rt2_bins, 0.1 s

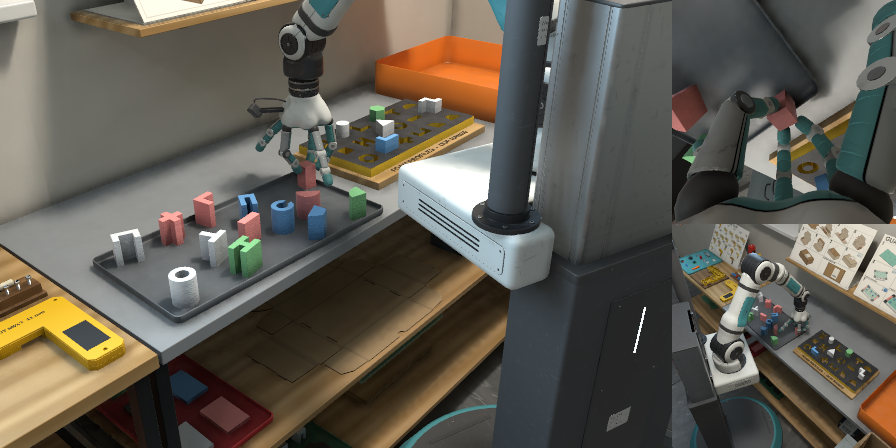R 505 211 834, 0 0 -100, 23 -97 0, 29, tips 0 -23 147, 111 -36 131, 13 18 147, -13 18 147, -109 -36 133. Base. Camera -677 764 1410, 78 -41 -48, -47 -88 -2

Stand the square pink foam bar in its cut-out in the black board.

0 128 128 134 128 128 128 234 128 129 128 127 129 129 128 128 128 129 127 128 128 128 128 128 128 128
